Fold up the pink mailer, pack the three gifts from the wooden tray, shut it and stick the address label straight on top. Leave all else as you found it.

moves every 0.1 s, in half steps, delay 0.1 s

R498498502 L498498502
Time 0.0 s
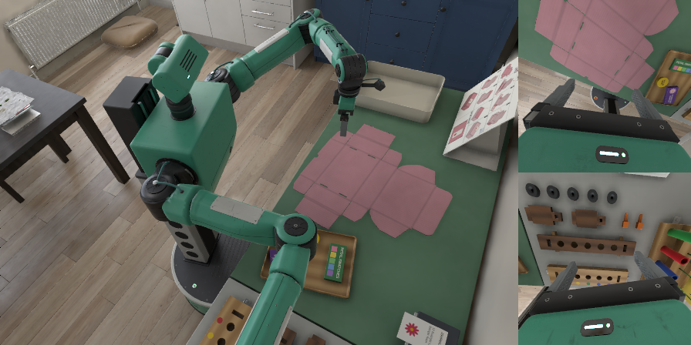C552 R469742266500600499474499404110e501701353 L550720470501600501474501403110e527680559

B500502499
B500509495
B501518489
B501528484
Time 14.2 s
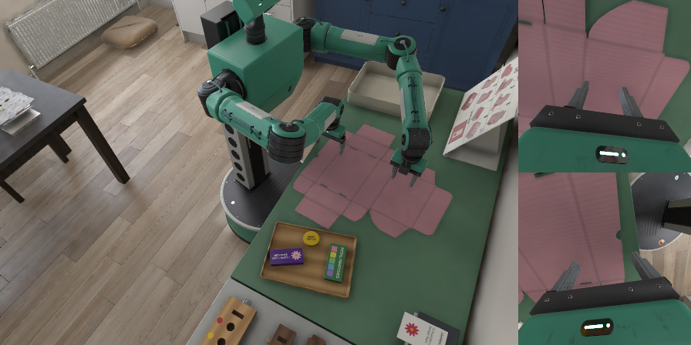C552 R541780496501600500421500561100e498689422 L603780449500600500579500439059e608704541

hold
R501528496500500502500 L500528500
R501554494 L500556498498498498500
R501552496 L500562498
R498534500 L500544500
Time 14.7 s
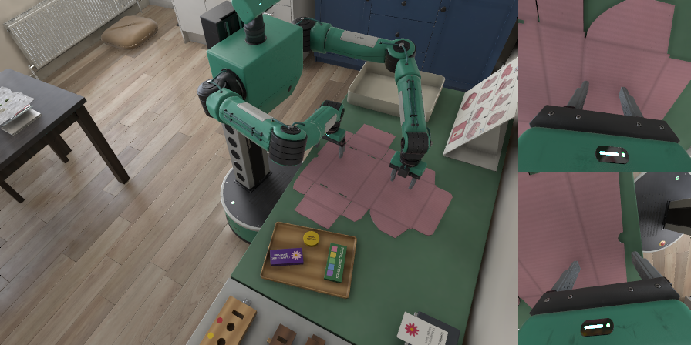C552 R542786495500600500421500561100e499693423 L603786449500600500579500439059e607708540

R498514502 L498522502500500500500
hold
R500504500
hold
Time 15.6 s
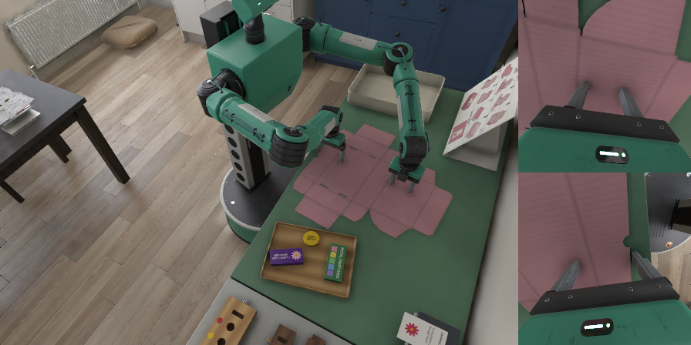C552 R543790494503600497421505561101e500695423 L603789448501600500580499440059e606710539

R515496487505500507500
R515488489508500510500
R512486490510500512500
R515484489511500515500
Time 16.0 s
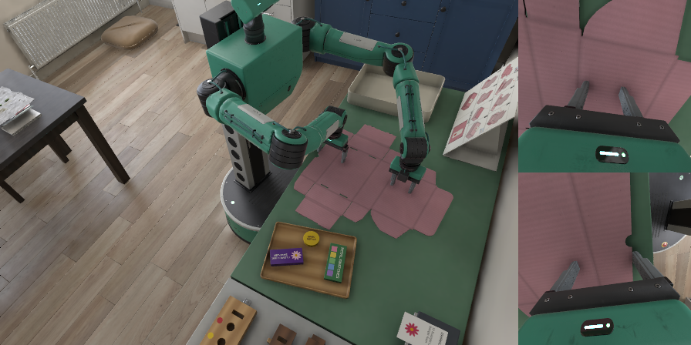C552 R544789493498600501420497561102e499696422 L604789448501600500580499440058e606710539

R517482487513500515500
R518482485513502517500 L494520507500500500503
R520482484513502517500 L494520507500500500503
R522482482513500515500e500506500
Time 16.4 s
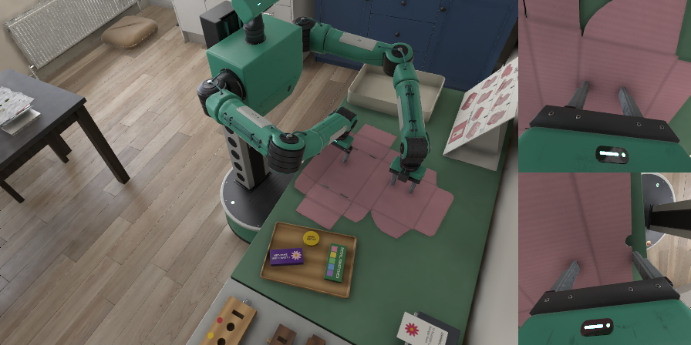C552 R545786493484598512422480559102e498699421 L604789448501600499580499440059e606710539

R525480481512500513508e503504503
R522482482505500507500e503502503 L492520507
R502488498494502490500
R478496516483502476500
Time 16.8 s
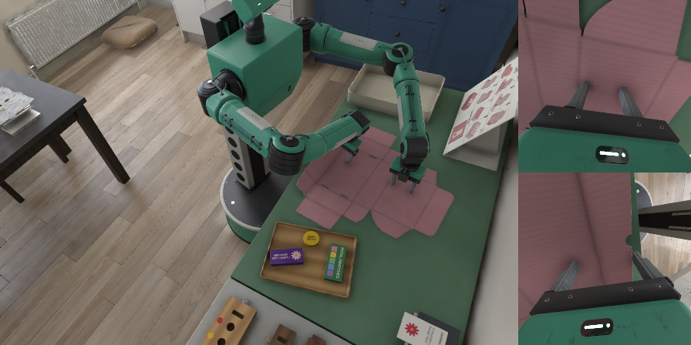C552 R548782491472594521425465557103e498701421 L604789448501600499580499440058e606710539

R466508525476500470500
R463520527477500472500
R478530518480500471500
R490534508481500473500
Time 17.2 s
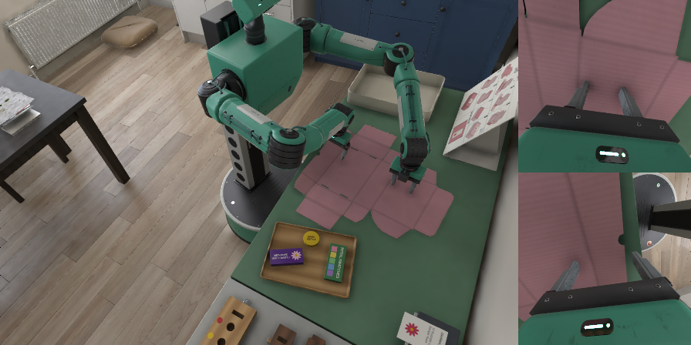C552 R542784495490599506421489561101e498694422 L604789448501600499580499440058e607710539

R497524503487500483500
hold
hold
R498498500
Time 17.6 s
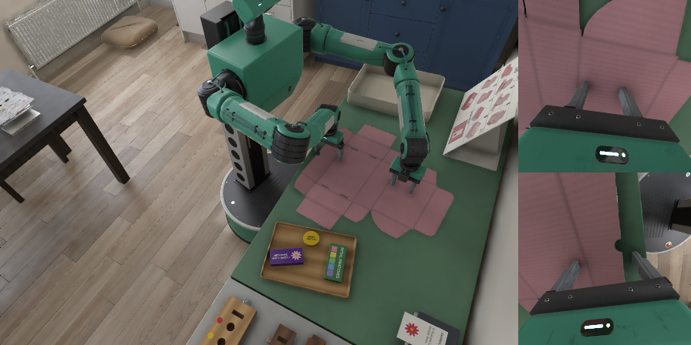C552 R541789496504600497421505561101e501693424 L604789448501600499580499440058e607710539

hold
hold
hold
R500498500
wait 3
R516502485
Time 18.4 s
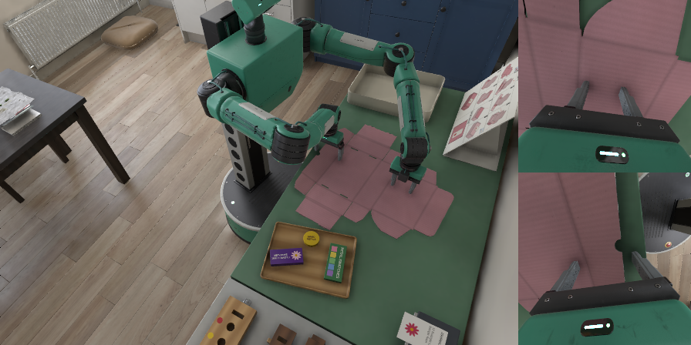C552 R541789496503600497421504561101e501693424 L604789448501600499580499440058e607710539

R529502472502498502500
R524494475510498512500
R515480487516500520500e488506489
R523466480508500510500e488486491
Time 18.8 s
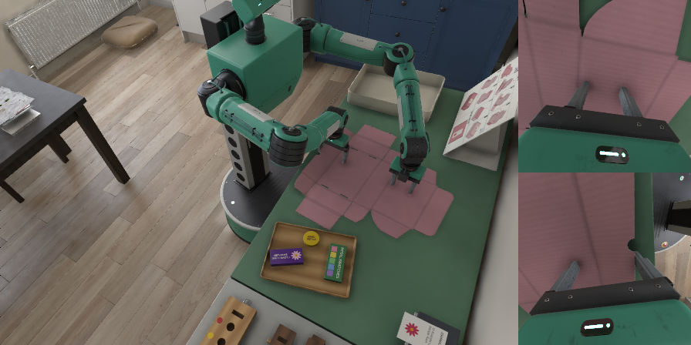C552 R545788492497600502420496560102e499694423 L604789448501600499580499440059e607710539

R532456474497500495500
R540454468487500483500
R545464465486500480500
R545482463488500487500
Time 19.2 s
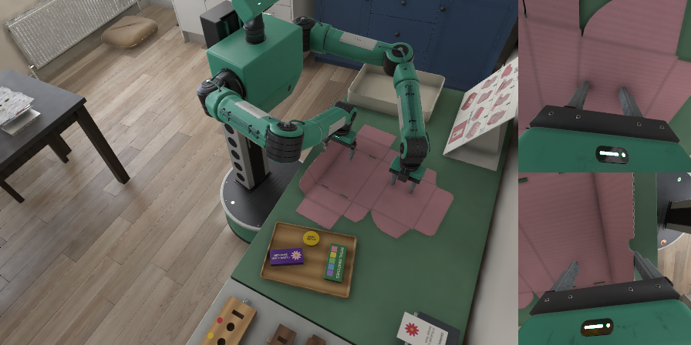C552 R551779488500600500420500560102e497689422 L604789448501600499580499440059e606710539

R545498465
R544504467498500498500
R542506468
R537510471
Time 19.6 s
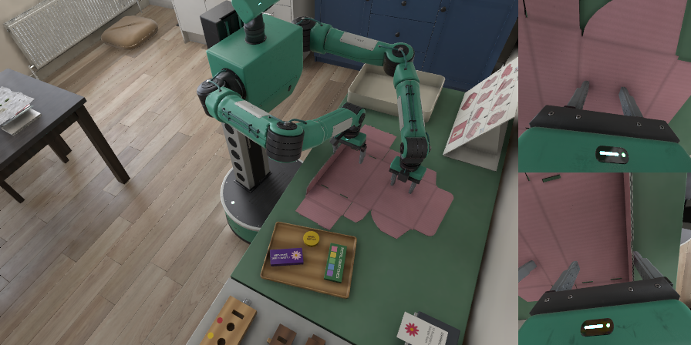C552 R560778481503600498420503561102e497688422 L604789448501600499580499440059e607710539

R529516478
R522516484
R515512489
R510508494
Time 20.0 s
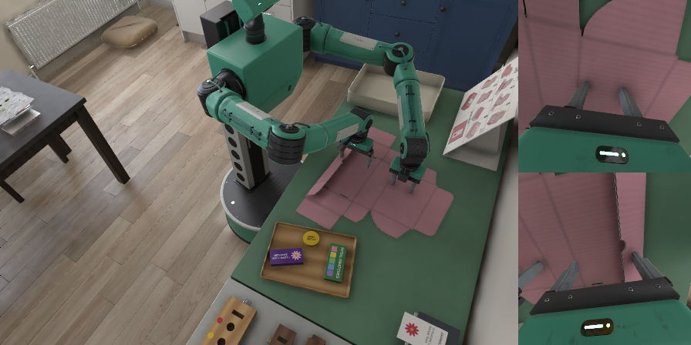C552 R565781477502600498420503560102e498691422 L604789448501600499580499440059e607710539

hold
hold
hold
hold
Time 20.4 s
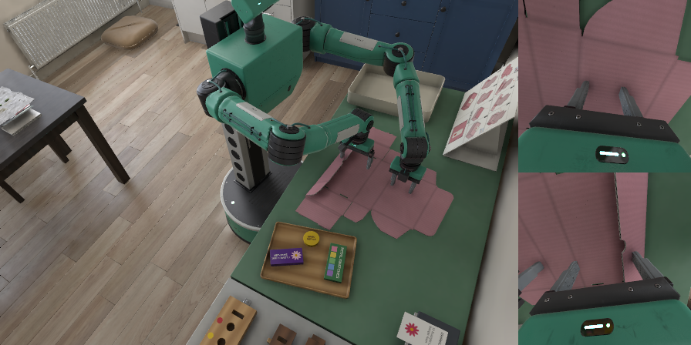C552 R565782476502600498420502560102e499691422 L604789448501600499580499440059e606710539

hold
hold
hold
hold
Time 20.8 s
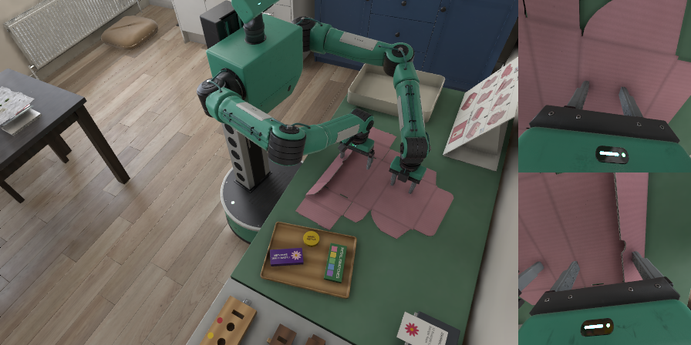C552 R565782476502600498420503560102e499691422 L604789448501600499580499440059e606710539

R502500498
R493490505e498484502
R482480515 L494512507
R471478522 L496470507502502500500e502480502
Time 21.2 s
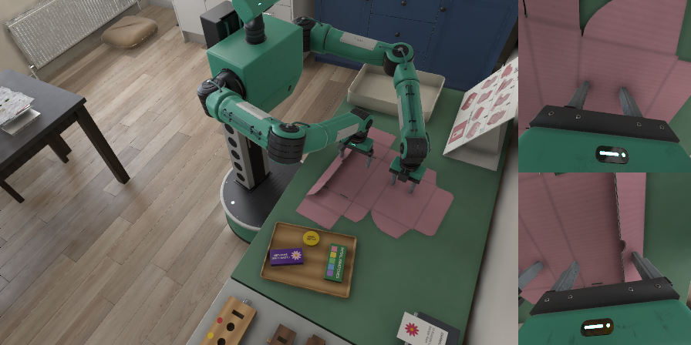C552 R564780477503600498420503561101e498690422 L604789448501600499580499440059e606710539

R463484527e494488499 L495424513502504500500e508454512
R461492528498500498500e496494499 L488406544503510497497
R461494530e495494497 L478428583505520495494
R463462527e492476500 L470454608508526493500
